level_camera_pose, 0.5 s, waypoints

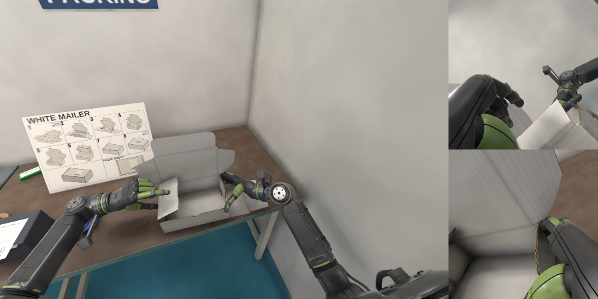R -19 526 381, -87 44 -24, -23 7 97, 96, tips 31 -39 104, 21 128 107, 4 130 108, -13 131 105, -31 126 83. L -199 468 320, 82 48 30, -51 86 5, 60, tips 15 8 124, 15 -90 126, 6 -44 74, -10 -40 66, -22 -39 60. Base. Head -18 40. Camera 1428, 0 64 77, 100 0 0
R495631345413544476477507597096t500500500i500500500m500500500r500500500l500500500 L450617330582548530449586505060t500500500i500500500m500500500r500500500l500500500 B500500500 E500500

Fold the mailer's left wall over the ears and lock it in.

R494633344413544477477504597096t486501500i499498502 L449618330583547530449586505052t499501500i500519499m500500501
